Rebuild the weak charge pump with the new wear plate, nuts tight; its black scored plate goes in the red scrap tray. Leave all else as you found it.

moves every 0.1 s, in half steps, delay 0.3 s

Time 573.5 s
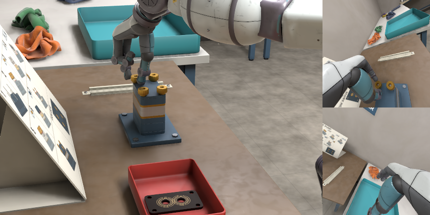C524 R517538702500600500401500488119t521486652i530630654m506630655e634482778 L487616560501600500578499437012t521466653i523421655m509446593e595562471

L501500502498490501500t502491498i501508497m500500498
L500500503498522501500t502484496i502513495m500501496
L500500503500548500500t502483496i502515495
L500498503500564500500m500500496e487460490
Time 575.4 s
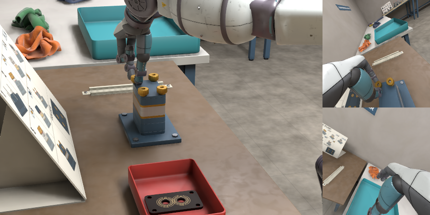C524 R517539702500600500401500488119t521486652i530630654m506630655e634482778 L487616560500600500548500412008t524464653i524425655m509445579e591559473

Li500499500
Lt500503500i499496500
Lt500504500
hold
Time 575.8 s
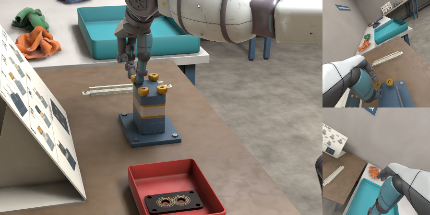C524 R517538702500600500401500488119t521486652i530630654m506630655e634482778 L487616560500600500548500412012t524467654i524423655m509445580e590558473

Lt499500500i500497500m500502504
Lt499498500m500502505
Lt498497500m500500509
hold
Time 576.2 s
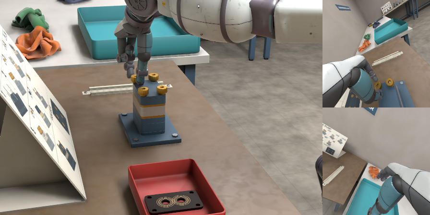C524 R517538702500600500401500488119t521486652i530630654m506630655e634482778 L487616560500600500548500412017t523470654i523419655m509446581e590558473

Lm500499505
Lm499500503
L500496500t500502500i500498500m499500503
L500488500
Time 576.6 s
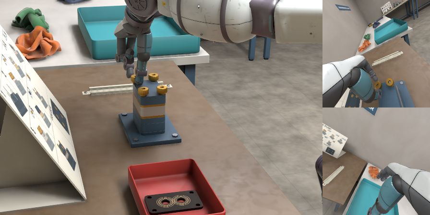C524 R517538702500600500401500488119t521486652i530630654m506630655e634482778 L487616560500600500548500412015t522467654i523417655m509446590e590558473

L500476500500496500500t500501500
L500462500500484500500i499500500
L502458493500472500500
L507462477500466500500
L511474456500466500500
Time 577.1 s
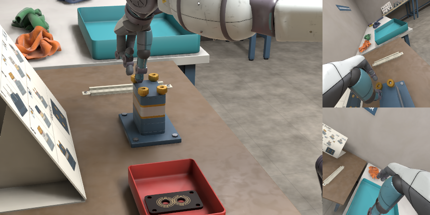C524 R517538702500600500401500488119t521486652i530630654m506630655e634482778 L487613560500600500550500413018t522469654i523415655m508446593e591556472

L515486435500466500500e547480456
L518498425500466500500e554482456
L519504427500466500500e553488461
L516510442500466500500e545494470
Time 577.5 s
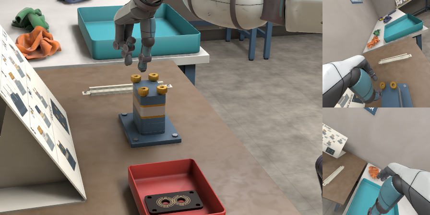C524 R517539702500600500401500488119t521486652i530630654m506630655e634482778 L489606554500600500569500428017t522469654i522415655m508446593e597552465

L511524461500466500500
L504530482500468500500
L499524496498470501500
L500516500498474501500
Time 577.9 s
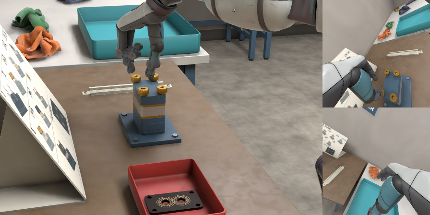C524 R517538701500600500401500488119t521486652i530630654m506630655e634482778 L492607541500600500583500444017t522469654i522415655m508446593e605551460

L501508502498484501500
L500502500500492500500
hold
L500502500
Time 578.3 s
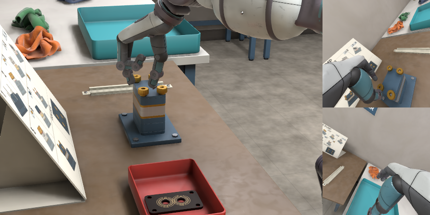C524 R517539702500600500401500488119t521486652i530630654m506630655e634482778 L492612539500600500593500463017t522469654i522415655m508446593e608553459

hold
hold
hold
L502508499
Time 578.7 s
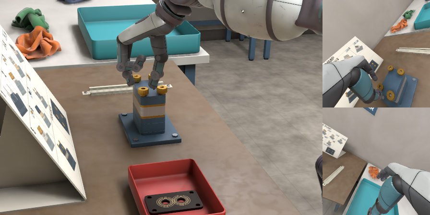C524 R517538702500600500401500488119t521486652i530630654m506630655e634482778 L492612539500600500594500467017t522469654i522415655m508446593e608554459

L503516500498502501500t500497500i501503500
L503518500t500494500i501506500
L500514500t500494500i501506500
L499512498t499495500i500506500
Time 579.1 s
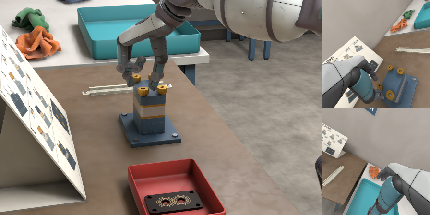C524 R517538702500600500401500488119t521486652i530630654m506630655e634482778 L493613539500600500594500467017t522469654i523415655m508446593e608554459

L500510500t500500499i501506500
Li500504500
L498502501500504500500t501492498i501507498m500500499
L498502501500524500500t502485497i502512496m501500496
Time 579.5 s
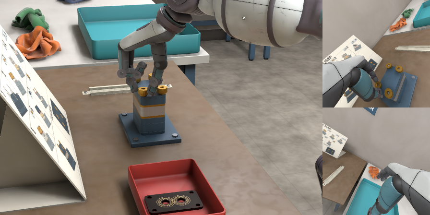C524 R517538702500600500401500488119t521486652i530630654m506630655e634482778 L493616539500600499594500466009t521464654i523422655m508446593e608555460

L500502503500548500500t502480495i502516494e492478496
L500500503502564499500m500500496e483468498
L500500503502568499500t501483496m500500496
L498500504502566499500t499484496i503516495m500500496
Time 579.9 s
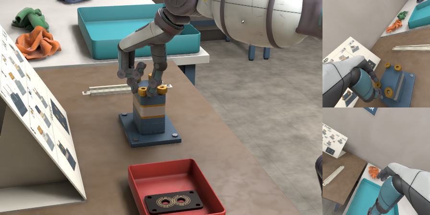C524 R517539702500600500401500488119t521486652i530630654m506630655e633482778 L493616539500600499590500456008t522463653i524424655m509446590e608555460

L498500504502562499500t497483495m500500496
L500500503502544499500m500500496
L500500503502522499500m500500496
Lt496483495m500500496
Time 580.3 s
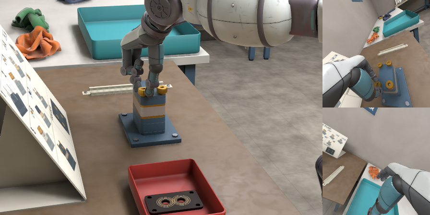C524 R517539702500600500401500488119t521486652i530630654m506630655e633482778 L493616539499600499560500420008t525463654i524423655m509446585e604551460

L500500503499502498500
L500500503499502498500t495483495m500499498
hold
hold
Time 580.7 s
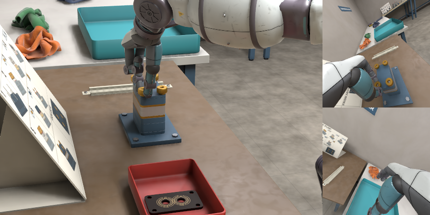C524 R517538702500600500401500488119t521486652i530630654m506630655e634482778 L493616540499600500548500412008t525463654i524424655m509445580e601552463

Lt497489497i502511497
Lt499497499i500503499
Lt500501500i500499500
hold
Lt499500500i500499500
Li500499500
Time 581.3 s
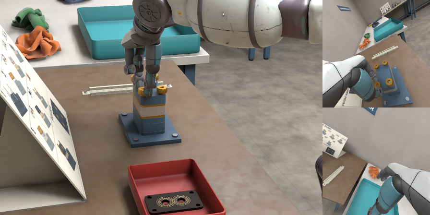C524 R517538702500600500401500488119t521486652i530630654m506630655e634482778 L493616540500600500547500412010t525465654i523423655m509444579e601552463

Lt499503500i499496500
Lt498504499i499495500m500502504
Lt497503499m500503506
Lt497500500m500501509
Li500499500m500500506
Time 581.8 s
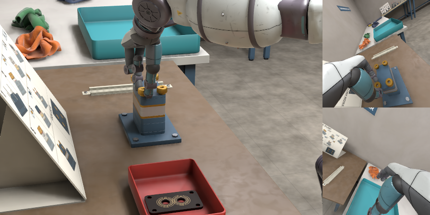C524 R517538702500600500401500488119t521486652i530630654m506630655e634482778 L493616540500600500547500412015t524468654i523419655m509445580e601552463

Lt499498500
Lm500500503
hold
Lm500500503
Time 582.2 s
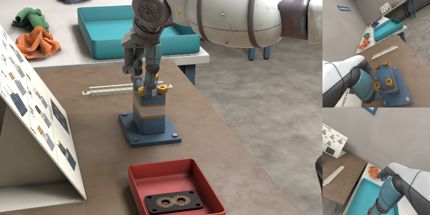C524 R517538702500600500401500488119t521486652i530630654m506630655e634482778 L493616540500600500547500412015t522468653i523417655m509447589e601552463

L500496500m500499502
L500484500
L500470500m499499501
L502454499
L512444499500496500500t500502500i500498500e511470484
L537438499500484500500t500506500i499495500m500500501
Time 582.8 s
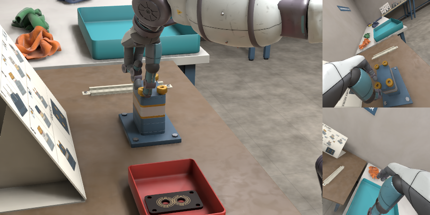C524 R517539702500600500401500488119t521486652i530630654m506630655e634482778 L493615540500600500547500412015t522467653i523417655m509446592e601552463

L566442497500472500500t500509500i499492500
L589458497501468502500t500510500i499490500
L598466495501468502500t500511500i499489500
L599474497502468499500t500511500i499489500
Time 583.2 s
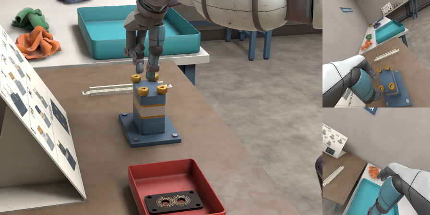C524 R517538702500600500401500488119t521486652i530630654m506630655e634482778 L496604540500600499551500414019t521469653i523414655m508446593e604546459

L596476496502466499500t500508500
L592478497502466499500e578464467
L584478498502468499500t500502500
L570482499502468499500
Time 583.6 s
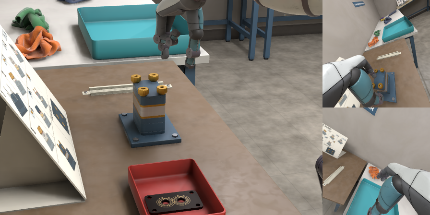C524 R517538702500600499401500488119t521486652i530630654m506630655e634482778 L517596539499600500572500430041t521484653i521399655m508446593e625539447

L554486498500468500500
L537492499499468498500
L522494498499472498500
L508498501500482500500
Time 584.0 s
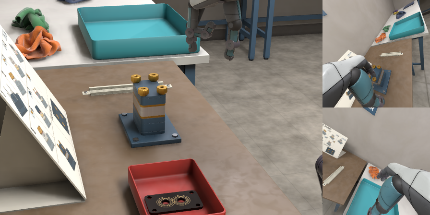C524 R517538702500600499401500488119t521486652i530630654m506630655e634482778 L532592538499600500585501447045t521487653i521398655m508446593e636534443

L503500500500494500500
hold
hold
L500500500
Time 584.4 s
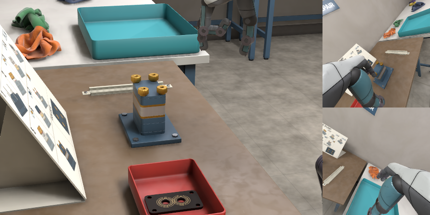C524 R517539702500600500401500488119t521486652i530630654m506630655e634482778 L538590538499600500593501464045t521487653i521398655m508446593e640533442

hold
hold
hold
hold
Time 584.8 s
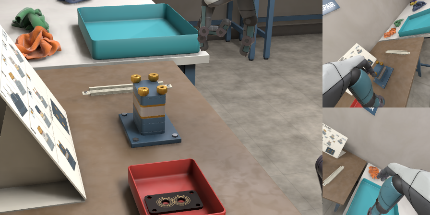C524 R517538702500600500401500488119t521486652i530630654m506630655e634482778 L538591538499600500593500464045t521487653i521398655m508446593e640533442

hold
hold
hold
hold
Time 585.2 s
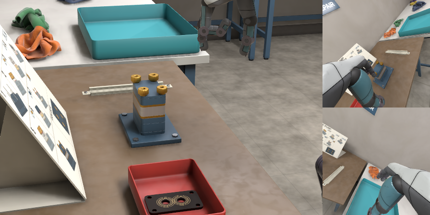C524 R517538702500600500401500488119t521486652i530630654m506630655e634482778 L538591538499600500593500464045t521487653i521398655m508446593e640533442

done
